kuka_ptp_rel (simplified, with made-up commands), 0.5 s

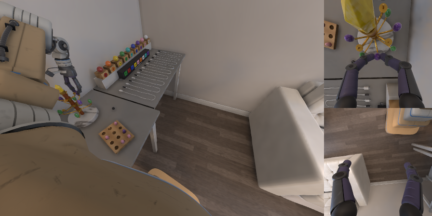R joints -22 139 31 113 -68 39 55, 340 -375 302, 0 0 -100, 0 100 0, 126, tips 0 -74 146, 0 74 147. L joints 119 50 124 47 51 63 80, 224 715 168, -26 -5 -97, -18 98 0, 10, tips 0 12 145, 0 -15 146. Torso joints 481. Base. Head 32 50. Camera 87 43 585, 54 34 -77, 53 -85 0

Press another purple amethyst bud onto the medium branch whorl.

R: PTP_REL {A1 -0.05, A2 0.05, A3 0.01, A4 -0.06, A5 0.01, A6 0.02, A7 -0.01}
L: PTP_REL {A1 -1.87, A2 0.33, A3 1.33, A4 -0.25, A5 -0.71, A6 -0.94, A7 -0.27}
L: GRIP(0.0)
L: SET_thumb({thumb_x 0.0, thumb_y -2.7, thumb_z -1.7})
L: SET_index({index_x 0.0, index_y 4.7, index_z -3.0})
